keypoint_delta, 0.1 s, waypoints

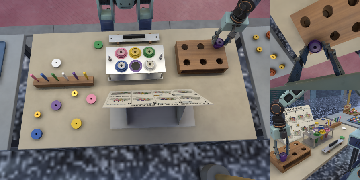R 439 913 571, 0 100 0, -100 0 9, 50. Base. Camera 1022, 1 95 32, 100 -1 0

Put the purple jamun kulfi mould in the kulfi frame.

R500470499492500502508500501 B500500500
